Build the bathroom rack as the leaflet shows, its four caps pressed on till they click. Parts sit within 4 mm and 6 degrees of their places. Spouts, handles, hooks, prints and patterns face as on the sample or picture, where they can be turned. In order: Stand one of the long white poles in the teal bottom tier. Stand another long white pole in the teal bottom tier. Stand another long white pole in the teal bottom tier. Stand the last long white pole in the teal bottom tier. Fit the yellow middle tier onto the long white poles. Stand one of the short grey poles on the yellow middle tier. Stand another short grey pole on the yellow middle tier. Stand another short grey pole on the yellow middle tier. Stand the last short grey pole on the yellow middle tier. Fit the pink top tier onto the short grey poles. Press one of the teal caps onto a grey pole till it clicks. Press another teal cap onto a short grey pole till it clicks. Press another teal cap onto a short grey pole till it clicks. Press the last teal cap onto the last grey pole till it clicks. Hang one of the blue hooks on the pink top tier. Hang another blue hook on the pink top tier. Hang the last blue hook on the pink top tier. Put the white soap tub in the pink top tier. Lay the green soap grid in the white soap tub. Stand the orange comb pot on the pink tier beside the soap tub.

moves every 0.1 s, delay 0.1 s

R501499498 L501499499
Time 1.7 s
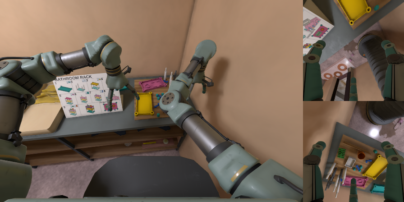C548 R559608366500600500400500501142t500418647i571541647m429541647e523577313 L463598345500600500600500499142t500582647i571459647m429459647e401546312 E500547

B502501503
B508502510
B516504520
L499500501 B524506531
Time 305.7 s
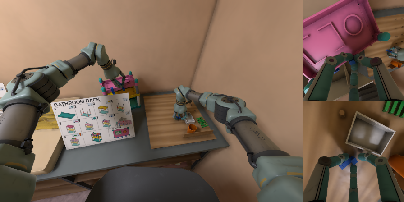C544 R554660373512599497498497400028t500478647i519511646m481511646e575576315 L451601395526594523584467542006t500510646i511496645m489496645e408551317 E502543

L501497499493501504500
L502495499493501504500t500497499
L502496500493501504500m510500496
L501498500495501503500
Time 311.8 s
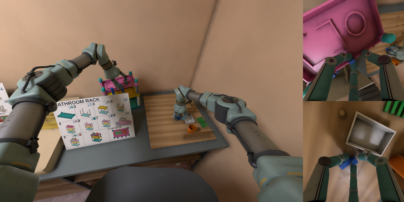C544 R554661373512599497498497400028t500478647i519511646m481511646e575576315 L451603396528595515584469545024t500534650i512495646m488494647e413551319 E502543

Lt500496499i501500500m499500500
Lt500498499i502499500m498499500
Lt500502499i503498500m497498500
Lt500505500i504497500m496497500
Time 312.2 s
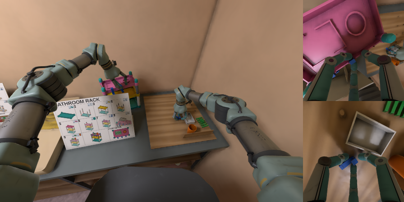C544 R554661373512599497498497400028t500478647i519511646m481511646e575576315 L451603396528595515584469545024t500532650i513495647m487494647e413551319 E502543

Lt500499499i507495500m493495500
Lt500493498i506495500
Lt500491498
Lt500493498m498498500
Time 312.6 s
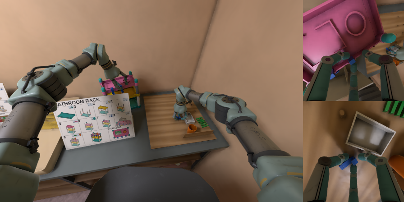C544 R554661373512599497498497400028t500478647i519511646m481511646e575576315 L451603396528595515584469545034t500532649i519490647m481490647e413551319 E502543

Lt500496499
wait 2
L501498498t500499500
L501497498
L501493498
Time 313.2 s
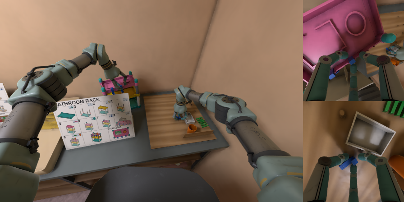C544 R554661373512599497498497400028t500478647i519511646m481511646e575576315 L451603396528595515584469545032t500525647i521488647m479488647e413551319 E502543

L500489498
L500484497
L501482497
L501483497
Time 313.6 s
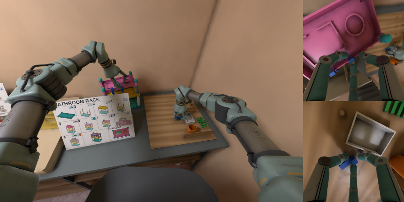C544 R554661373512599497498497400028t500478647i519511646m481511646e575576315 L451600396528595515583469545032t500524647i521488647m479488647e413549319 E502543

L501486498
L501491498
hold
hold
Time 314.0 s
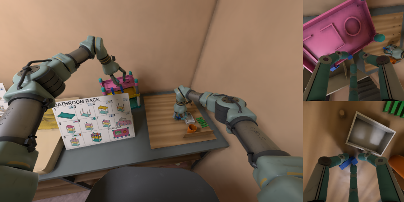C544 R554661373512599497498497400028t500478647i519511646m481511646e575576315 L451596396528595515584469545032t500524647i521488647m479488647e414546319 E502543

hold
Rt500505500i497498500m503498500 Lt500499500i499500500m501500500
hold
Rt500505500i496498500
Rt500505500i496498500m503498500
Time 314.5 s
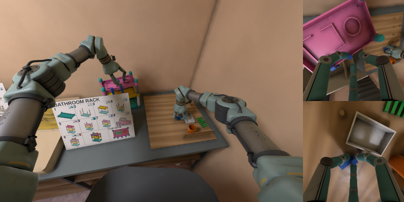C544 R554661373512599497498497400022t500482647i517510646m483510646e575576315 L451595396528595515584469545031t500523647i520488647m480488647e414546319 E502543

Rt500505500i496498500m503498500
Rt500505500i496498500m503498500
Rt500505500i496498500m504498500
Rt500505500i496498500
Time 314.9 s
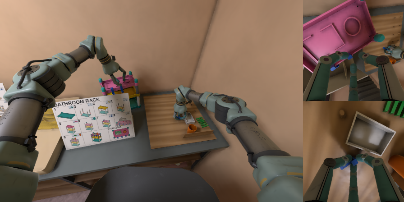C544 R554661373512599497498497400013t500488647i513508646m486508646e575576315 L451595396528595515584469545030t500523647i520488647m480488647e414546319 E502543

Rt500505500i501500500m504498500
Rt500500499m504497500
Rt500502499i497498499m501498499
Rt500506497i492495497m505496497
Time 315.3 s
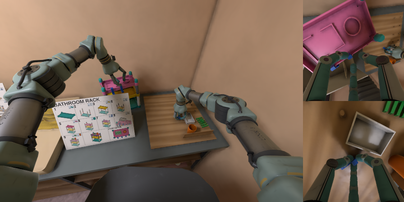C544 R554660373512599497498497400010t500490647i513508647m489508647e575576315 L451595396528595515584469545030t500523647i520488647m480488647e414546319 E502543

Rt500507497i491495496m506495496
Rt500505498i494496497
R500495498i494496497m507495496 L501496497499499499500
R500488498t500506497i493495496m508494495 L502491496499498498500
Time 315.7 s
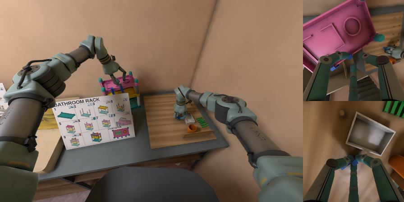C544 R554660373512599497498497400008t500491647i511507647m488508647e575576315 L451595396528595515584469545030t500523647i520488647m480488647e414546319 E502543

R499476497503499502500 L505486491499497495500
R495463495507498504500t500505498i496497498m505495497 L511482484500495491500
R489452490510498506500m505494496 L518481475500493487500
R481444486513497507500 L524482467499491484500
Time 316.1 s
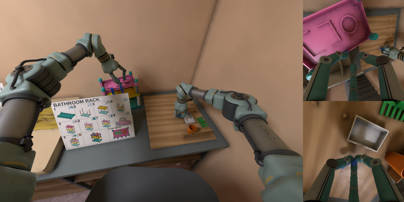C544 R553652372509600502500502400007t500491647i510506646m489508647e581571314 L453591393534593515579463549030t500523647i520488647m480488647e411546317 E502543

R474441483514497508500 L528485462499490481500
R468442481515497509500i495496497m506493496 L530488460498489480500
R464444480515497509500t500506497 L531491460498489480500
R463446479515497509500t500507496i494495496m508492495 L532492460498489480500
